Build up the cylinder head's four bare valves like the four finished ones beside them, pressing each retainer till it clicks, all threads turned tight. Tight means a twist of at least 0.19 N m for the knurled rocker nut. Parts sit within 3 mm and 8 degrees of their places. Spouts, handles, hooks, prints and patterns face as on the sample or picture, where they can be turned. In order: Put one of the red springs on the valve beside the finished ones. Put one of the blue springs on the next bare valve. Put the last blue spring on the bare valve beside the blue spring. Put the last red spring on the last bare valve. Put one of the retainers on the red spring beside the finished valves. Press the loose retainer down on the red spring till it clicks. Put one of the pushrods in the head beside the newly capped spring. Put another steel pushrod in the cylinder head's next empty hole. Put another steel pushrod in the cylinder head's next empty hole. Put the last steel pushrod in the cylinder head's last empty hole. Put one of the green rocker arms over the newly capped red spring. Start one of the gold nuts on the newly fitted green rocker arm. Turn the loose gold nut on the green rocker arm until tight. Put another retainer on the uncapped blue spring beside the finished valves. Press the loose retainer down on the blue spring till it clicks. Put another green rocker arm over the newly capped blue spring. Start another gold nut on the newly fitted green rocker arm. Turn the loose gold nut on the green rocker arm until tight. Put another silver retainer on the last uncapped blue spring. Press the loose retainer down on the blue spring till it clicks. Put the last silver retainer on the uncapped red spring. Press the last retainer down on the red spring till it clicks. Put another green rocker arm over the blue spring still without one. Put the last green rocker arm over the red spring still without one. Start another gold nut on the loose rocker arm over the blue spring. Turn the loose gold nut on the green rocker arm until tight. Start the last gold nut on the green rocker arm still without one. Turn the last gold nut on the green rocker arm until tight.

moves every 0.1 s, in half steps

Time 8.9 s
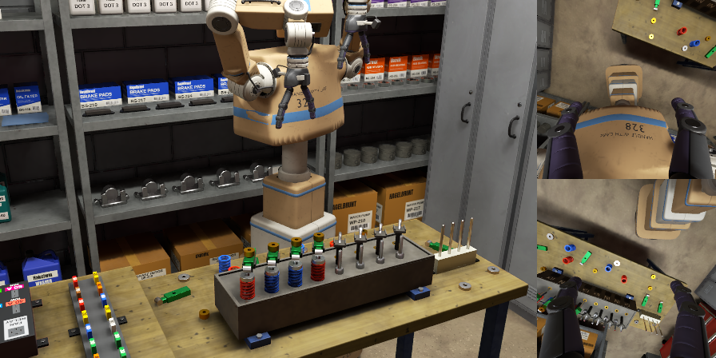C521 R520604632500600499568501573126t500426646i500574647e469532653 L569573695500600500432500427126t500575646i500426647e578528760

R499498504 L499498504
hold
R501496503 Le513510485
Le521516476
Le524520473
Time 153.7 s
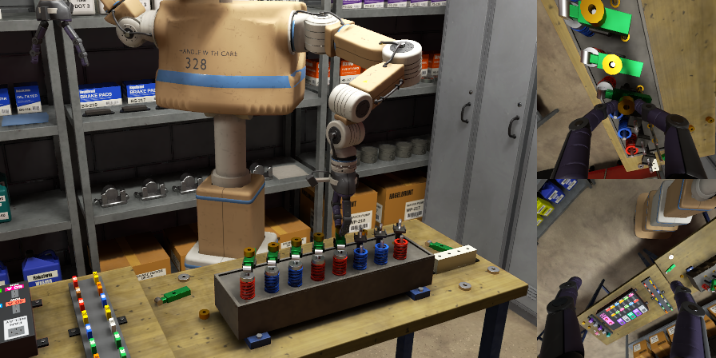C521 R366558606499600500597501476126t500426646i500574647e361485663 L545649548500600500482500598018t500518646i500483646e581556580

L501500503
hold
hold
L501498503500534500500t500481492i500529486
L501498503500570500500t500482492i500528487
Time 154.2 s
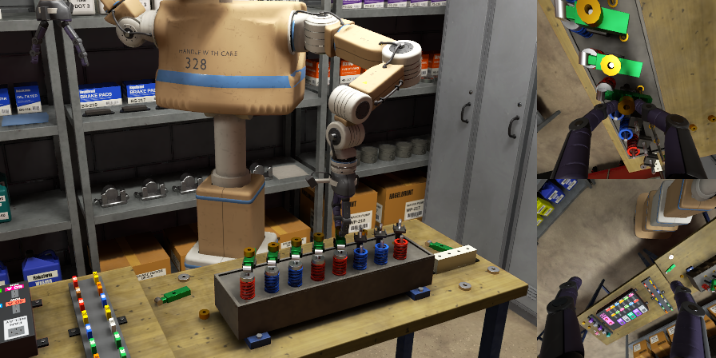C521 R366558606499600500597501476126t500426646i500574647e361485663 L545649548500600499491500600018t500518646i500483646e581556580

L501498503500594500500t500483493i500526488
L501498503500604500500e493488493
L501498503500610500500i500525489
L501498503500612500500t500484493
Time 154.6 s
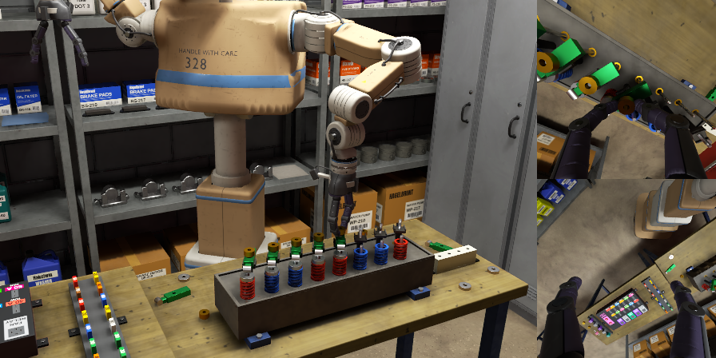C521 R366558606499600500597501476126t500426646i500574647e361485663 L545649548500600500561500579019t500518646i500483647e580553579

L501498503500612500500t500484494i500524489
L501498503500614500500
L501498503500614500500e490486490
L499498502500614500500
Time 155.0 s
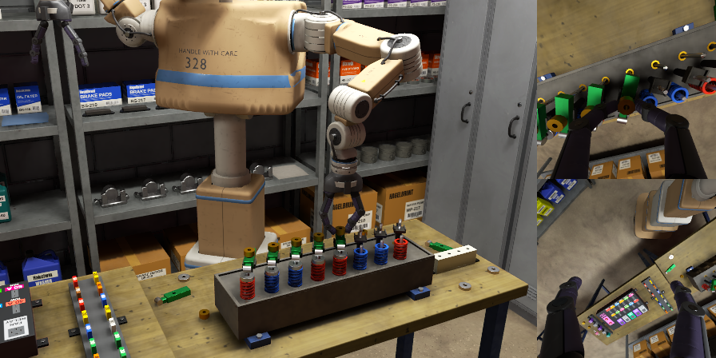C521 R366558606499600500597501476126t500426646i500574647e361485663 L545649548499600500600501508019t500518646i500483647e580551579

L499498502498612499500
L499498502498614499500
L501498503500614500500e488486489
L501498503500614500500t500484494i500523490
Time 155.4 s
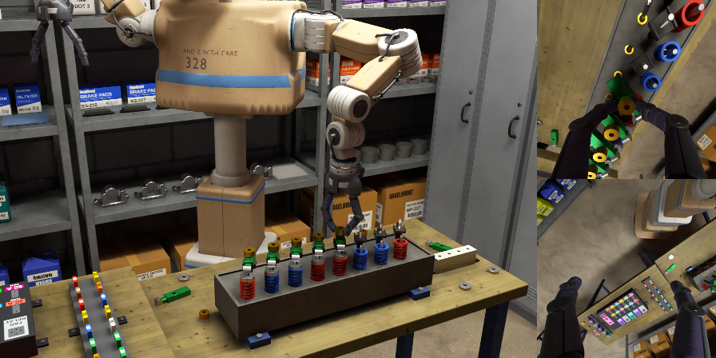C521 R366558606499600500597501476126t500426646i500574647e361485663 L545650548500600500573500432019t500518646i500483646e578549577

L501498503500616500500
L499496502500614500500
L499496502500614500500
L501498503500614500500
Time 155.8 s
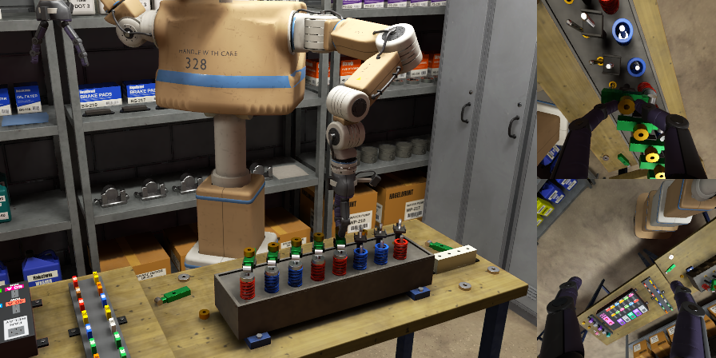C521 R366558606499600500597501476126t500426646i500574647e361485663 L545649548500600500497500400019t500518646i500483647e577546577

Re501500496 L499498504500614500500e498504499
L499496504500614500500
L501498503499614502500
L501498503499612502500e500504500
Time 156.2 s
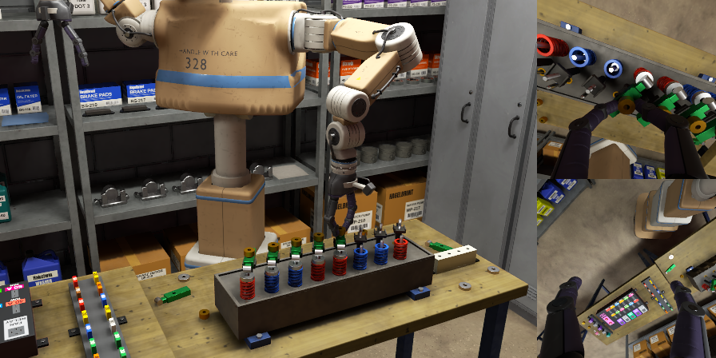C521 R366558606499600500597501476126t500426646i500574647e361485663 L545650548500600500424500435019t500518646i500483646e577546577

L499496504500614500500
L499498504500612500500e497506501
L501498503500612500500
L501498503500612500500
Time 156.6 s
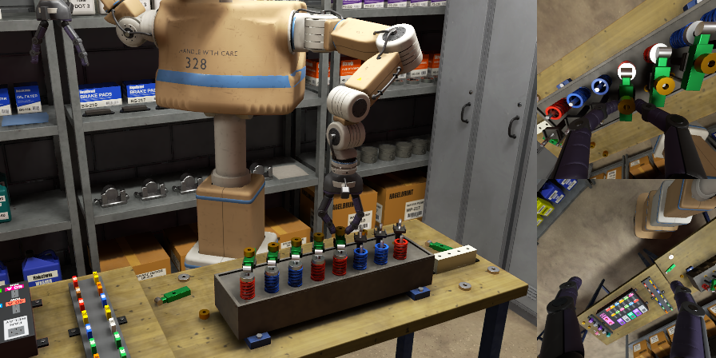C521 R366558606499600500597501476126t500426646i500574647e361485663 L545650548500600500401500512019t500518646i500483646e577546577

L499496504500614500500
L501496503500604500500
L501498503500568500500
hold
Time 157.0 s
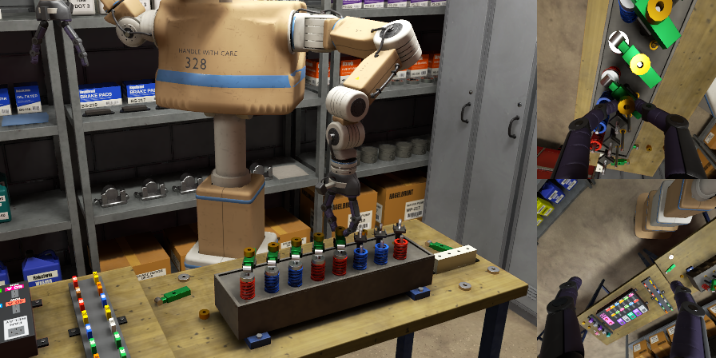C521 R366558606499600500597501476126t500426646i500574647e360485663 L545650548500600500432500573019t500518646i500483647e576544576

L501496503499504502500
hold
L501498503500500500500
hold
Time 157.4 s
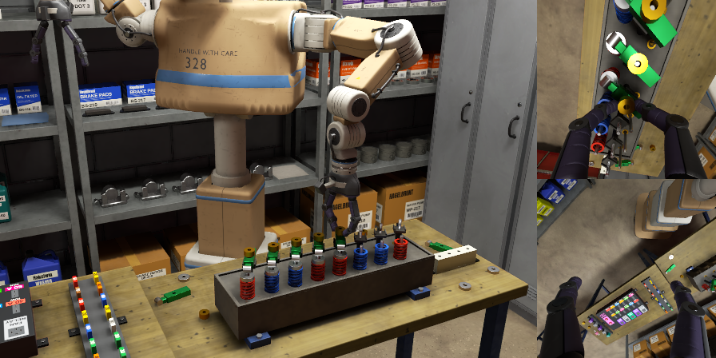C521 R366558606499600500597501476126t500426646i500574647e361485663 L545650548500600500434500575019t500518646i500483647e576544576

Lt500488495i500518493
Lt500496499i500506498
L501498503500496500500t500501500i500499500
L501498503500482500500t500503500i500497500
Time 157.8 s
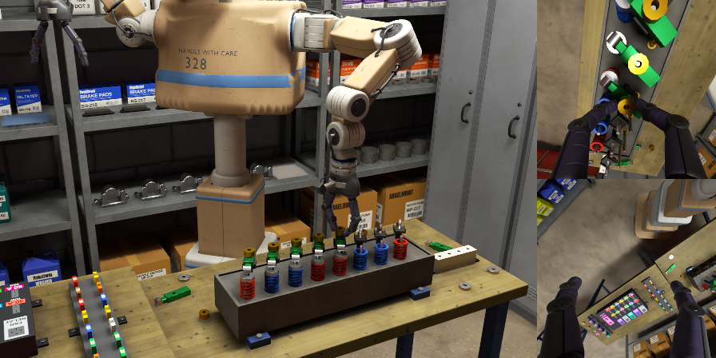C521 R366558606499600500597501476126t500426646i500574647e361485663 L545650548500600500431500573022t500520646i500481647e576544576

L501498503500464500500t500505500i500496500
L501498503500432500500t500505500i500495500
L499498502498402499500t500503500i500497500
L501498503498386499500
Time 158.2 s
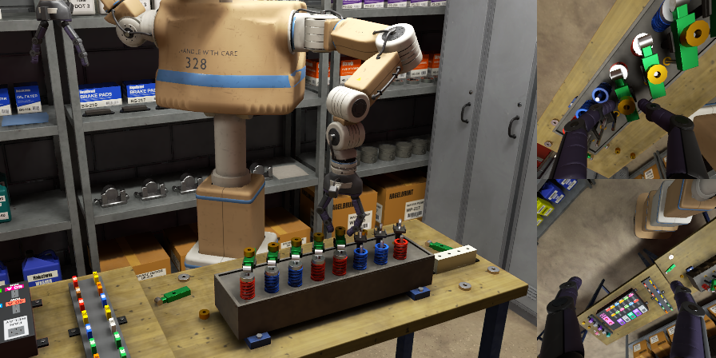C521 R366558606499600500597501476126t500426646i500574647e361485663 L545650548500600500403500525032t500525646i500476647e577546577

L501496503500382500500
L499496502500384500500t500499500
L499498502500386500500e497508498
L501498503500384500500
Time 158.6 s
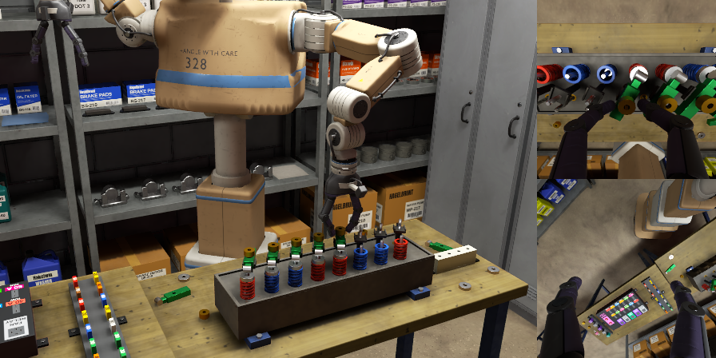C521 R366558606499600500597501476126t500426646i500574647e361485663 L545650548500600500412500453031t500524646i500476647e578549578

L501496503500382500500
L499496504500384500500
L499498504500384500500
L499498502500384500500
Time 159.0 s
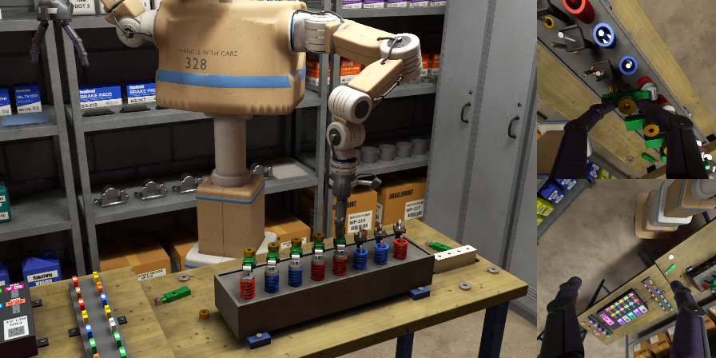C521 R366558606499600500597501476126t500426646i500574647e361485663 L545650548500600500478500402031t500524646i500476647e580552579

L499498502501382498500
L499496502501382498500
L501496503498384499500e497504498
L501498503498384499500
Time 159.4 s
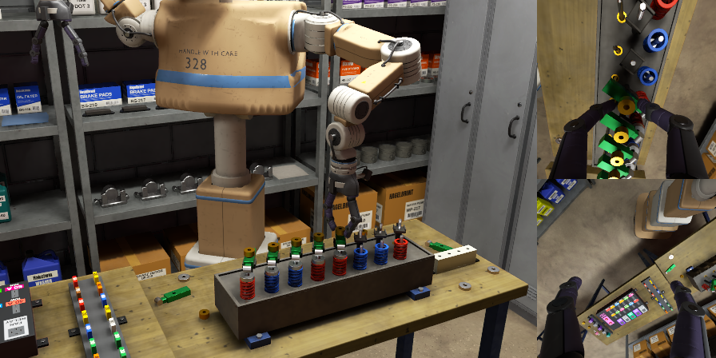C521 R366558606499600500597501476126t500426646i500574647e361485663 L545650548500600500568500427031t500524646i500476647e580554579

L498498503500384500500
L499496502500386500500
L499496502500384500500
L501498503500384500500
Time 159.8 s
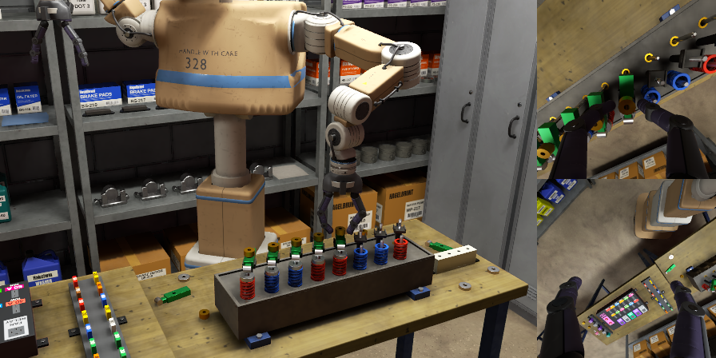C521 R366558606499600500597501476126t500426646i500574647e361485663 L545650548500600500600500503031t500524646i500476647e580557580

L501498503500382500500
L501498503500384500500
L501498503498386499500e497502498
L501496503498384499500
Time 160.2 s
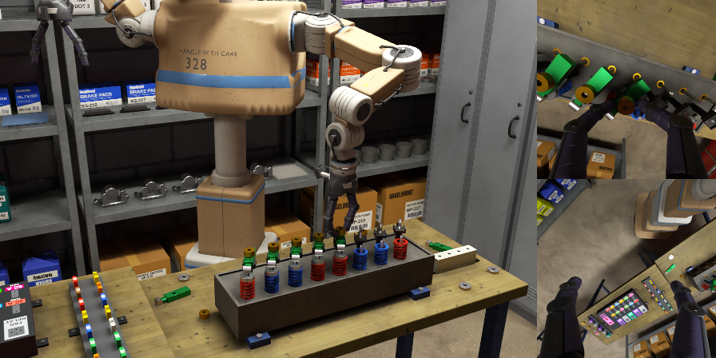C521 R366558606499600500597501476126t500426646i500574647e361485663 L545650548501600500563500577031t500524646i500476647e580559580

L499496502500384500500e497498498
L501498503500384500500
L501498503500392500500
L501498503500432500500
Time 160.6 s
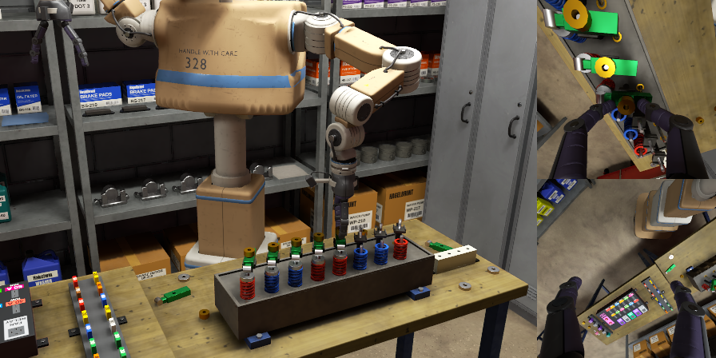C521 R366558606499600500597501476126t500426646i500574647e361485663 L545650548500600501489499599031t500524646i500476647e580559581

L501496503499472502500
hold
hold
L499498502500502500500t500494500i500506500
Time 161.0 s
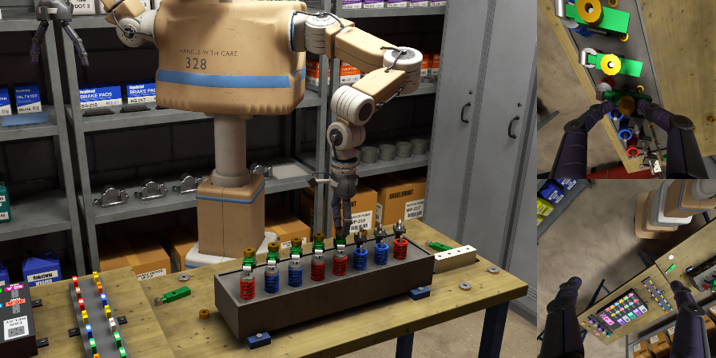C521 R366558606499600500597501476126t500426646i500574647e361485663 L545650548500600500484500599030t500523646i500477647e581560581

L499498502499504497500
L499496502498504499500t500494500i500506500
L499496502500508500500t500500499i500506500
L501498503500524500500t500494498i500509497
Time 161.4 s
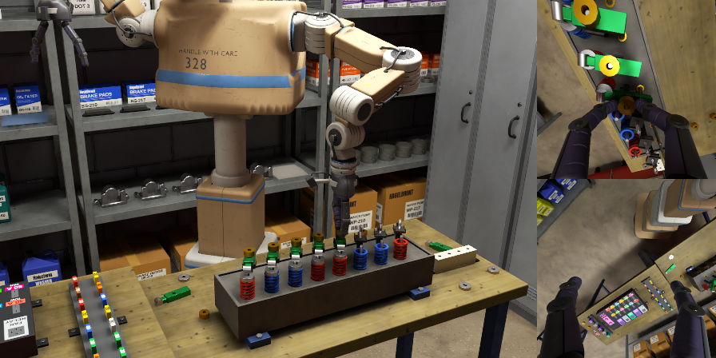C521 R366558606499600500597501476126t500426646i500574647e361485663 L545650548500600500490500599022t500520646i500482648e581560581

L501498503500546500500t500487495i500516493
L501496503500576500500t500483493i500522489e496490495
L498496503500600500500
L498496503500610500500t500483493i500522490
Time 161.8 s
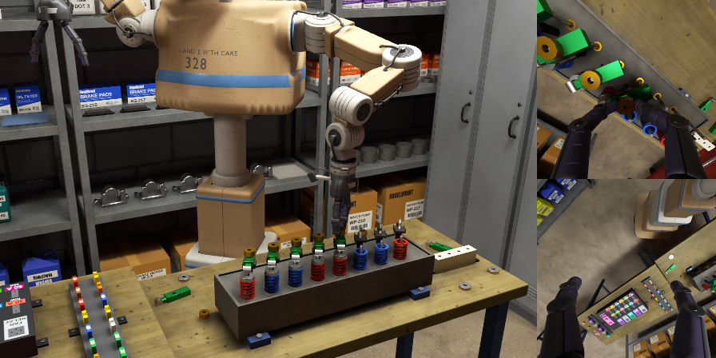C521 R366558606499600500597501476126t500426646i500574647e360484663 L545650548500600500547500588019t500518646i500482646e580558580

L499496502500612500500t500484494
L499496502500614500500e494484491
L498496503500614500500
L498496503500616500500
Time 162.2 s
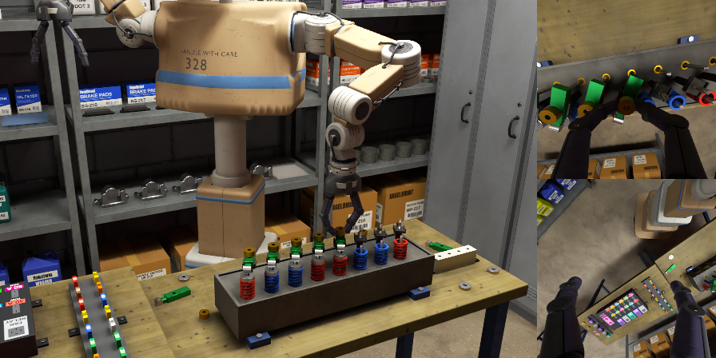C521 R366558606499600500597501476126t500426646i500574647e361485663 L545650548500600500597500523019t500518646i500483646e580556580

L499496502500612500500
L498496503500614500500
L499496504500612500500
L499496504500614500500e493486493
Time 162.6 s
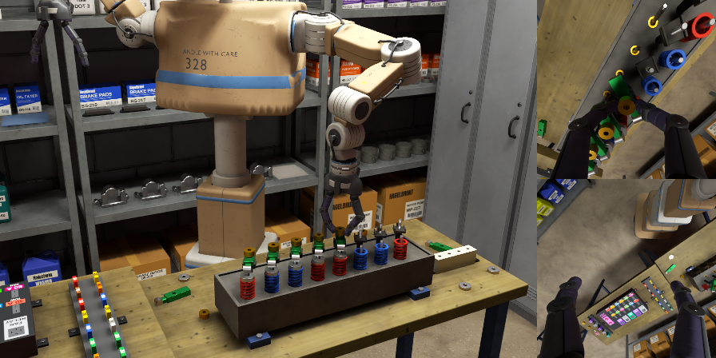C521 R366558606499600500597501476126t500426646i500574647e361485663 L545650548500600500583500444019t500518646i500483646e580554579

L499496504500614500500
L499496504500614500500
L499496504500614500500
L501496503500614500500
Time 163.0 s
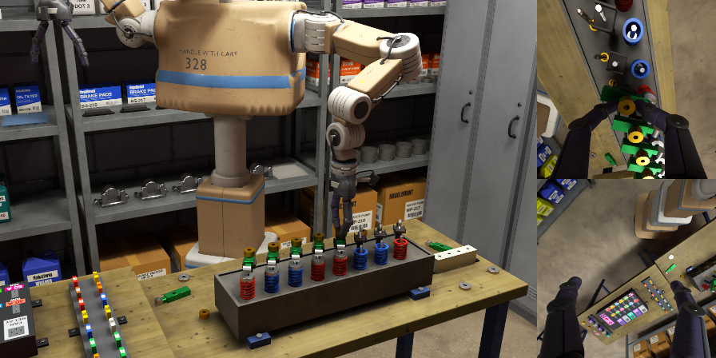C521 R366558606499600500597501476126t500426646i500574647e361485663 L545650548500600500513500401019t500518646i500483646e579552578

L501496503500614500500e488486489
L501496503500614500500
L501496503500614500500
L501496503500612500500
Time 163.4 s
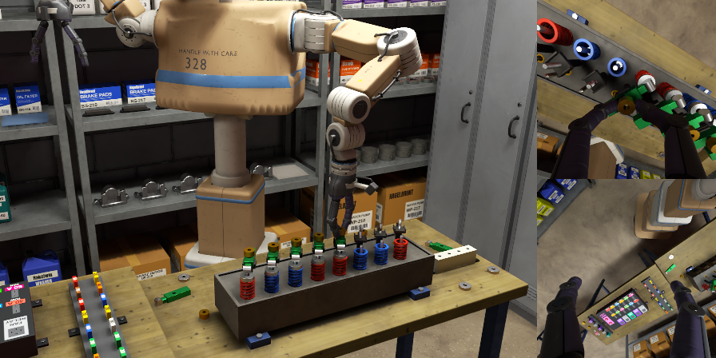C521 R366558606499600500597501476126t500426646i500574647e361485663 L545650548500600500435500424019t500518646i500483646e578549577

L501496503498614499500
L501496503498616499500
L501496503500614500500
L501496503500614500500
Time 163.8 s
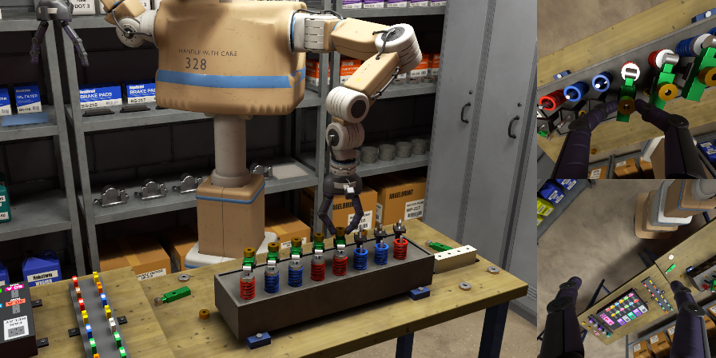C521 R366558606499600500597501476126t500426646i500574647e361485663 L545650548500600500400500497019t500518646i500483646e577547577

L501496503500614500500
L501496503500616500500
L501496503500608500500
L499496502500568500500
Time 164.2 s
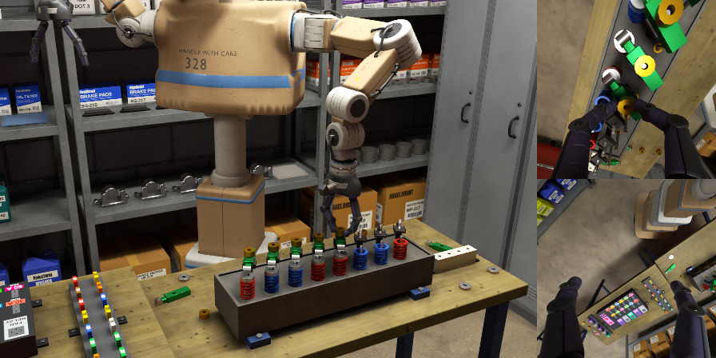C521 R366558606499600500597501476126t500426646i500574647e361485663 L545650548500600500427500569019t500518646i500482646e576544576

L499496502500524500500
hold
hold
Lt500488495i500517493
L501496503500496500500t500496499i500506498
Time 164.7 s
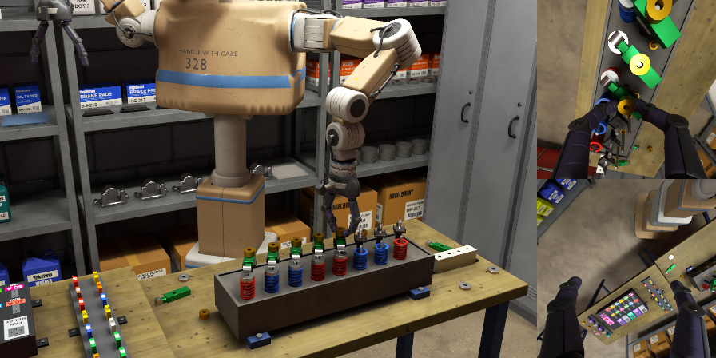C521 R366558606499600500597501476126t500426646i500574647e361485663 L545650548500600500430500572019t500518646i500482646e576544576

L501496503500482500500t500501500i500499500
L501496503500464500500t500503500i500497500
L501496503500430500500t500505500i500496500
L499496502500400500500
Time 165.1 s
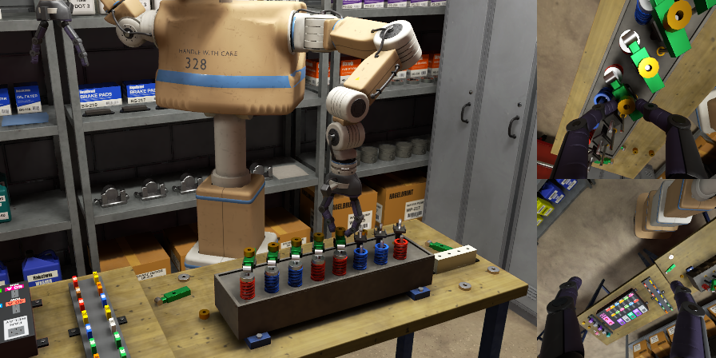C521 R366558606499600500597501476126t500426646i500574647e361485663 L545650548500600500413500549026t500522646i500479647e577545576

L501498503500384500500t500502500
L501498503500382500500
L501498503500380500500i500499500
L501496503498382499500
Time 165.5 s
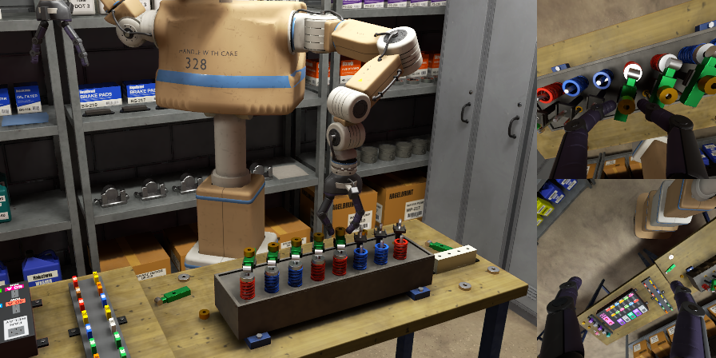C521 R366558606499600500597501476126t500426646i500574647e361485663 L545650548500600500406500466030t500524646i500477647e578549577

L501496503498380499500e498510499
L499498504500380500500
L498498503500378500500
L499498502500380500500
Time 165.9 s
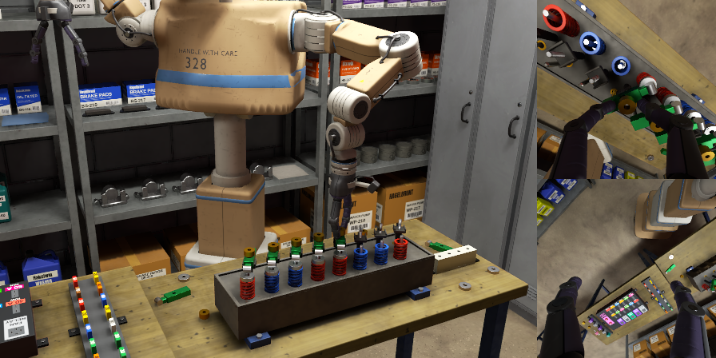C521 R366558606499600500597501476126t500426646i500574647e361485663 L545650548500600500466500406030t500524646i500477647e579551578

L499496502500380500500
L501496503500382500500
L501498503500382500500e495508497
L501498503500380500500
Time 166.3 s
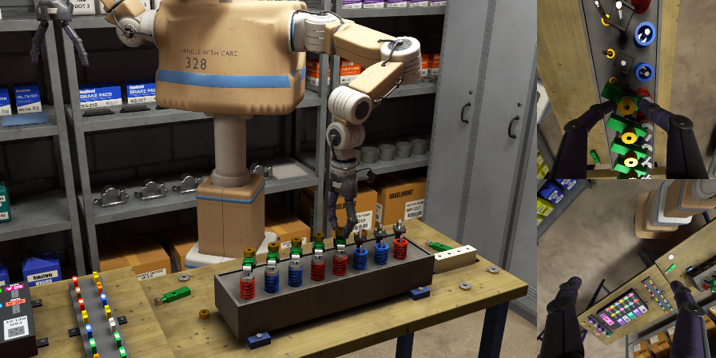C521 R366558606499600500597501476126t500426646i500574647e361485663 L545650548500600500551500414030t500524646i500477647e580554579

L499496502500380500500
L498498503500380500500
L499498504500380500500
L501496503500382500500
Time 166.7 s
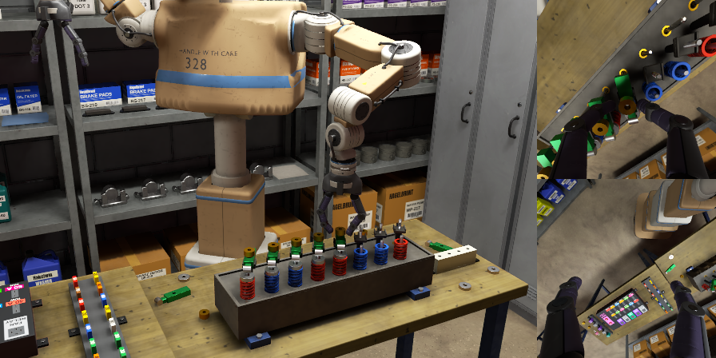C521 R366558606499600500597501476126t500426646i500574647e361485663 L545650548500600500599500483030t500524646i500477647e580556580

L502496501500380500500
L499498502500378500500e497508501
L499498502500382500500
L499498502500382500500
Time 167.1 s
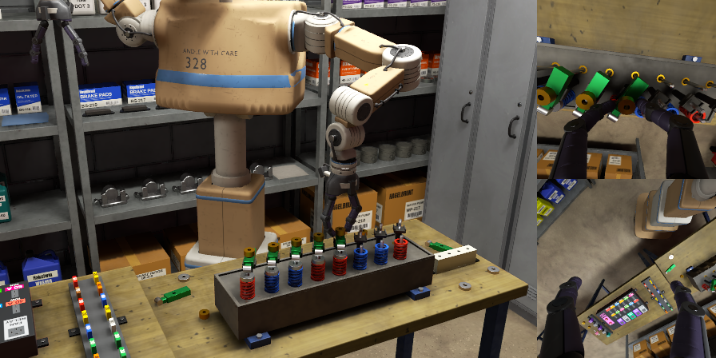C521 R366558606499600500597501476126t500426646i500574647e361485663 L545650548500600500576500566030t500524646i500477647e580558580

L501498503500382500500e498502499
L501496503500380500500
L501496503498380499500e497500498
L501498503500388500500
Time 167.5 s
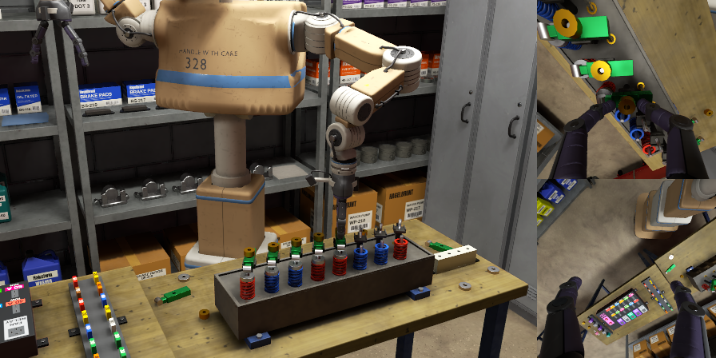C521 R366558606499600500597501476126t500426646i500574647e361485663 L545650548500600500498500600030t500524646i500477647e581559581

L499496502500430500500
hold
L499498502500496500500
L501498503
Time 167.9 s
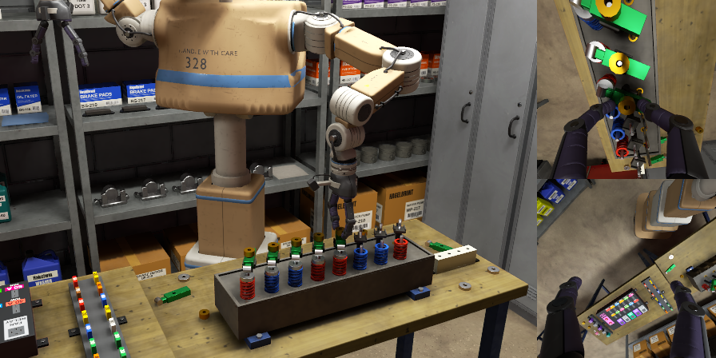C521 R366558606499600500597501476126t500426646i500574647e360485663 L545650548500600500467500594030t500524646i500477647e580560581

Lt500495500i500505500
hold
L498496503498502499500t500495500i500505500
L499496502498504499500t500499500i500506500
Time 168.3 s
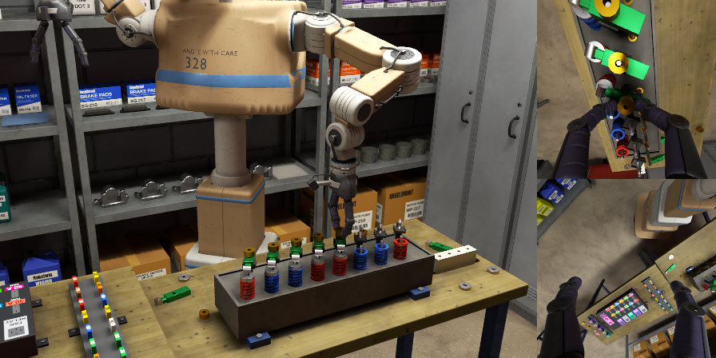C521 R366558606499600500597501476126t500426646i500574647e360485663 L545650548500600500468500595022t500519647i500480647e580560581

L499498502500508500500t500497499i500505499
L499498502500524500500t500491497i500513495
L501498503500546500500t500485494i500520491
L501496503500578500500t500484493i500522490
